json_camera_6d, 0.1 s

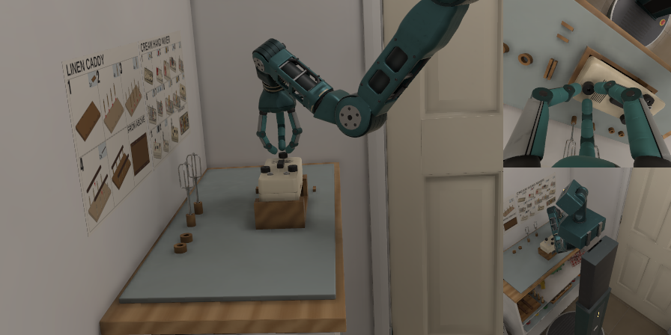R 74 -51 1640, 10 97 23, -12 24 -96, 24, tips 0 -19 152, 19 11 152, -17 10 152. Base. Camera 527, -8 -96 -25
{"arm": {"position": [0.074, -0.051, 1.640], "rotation": [0.987, -0.068, -0.144, -0.124, 0.241, -0.963], "gripper": 0.024, "thumb": [0.000, -0.019, 0.152], "index": [0.019, 0.011, 0.152], "middle": [-0.017, 0.010, 0.152]}, "base": [0.000, 0.000, 0.000]}

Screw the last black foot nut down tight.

{"arm": {"position": [0.076, -0.054, 1.638], "rotation": [0.995, -0.098, 0.031, 0.054, 0.240, -0.969], "gripper": 0.016, "thumb": [0.000, -0.016, 0.152], "index": [0.015, 0.009, 0.152], "middle": [-0.014, 0.008, 0.152]}, "base": [0.000, 0.000, 0.000]}
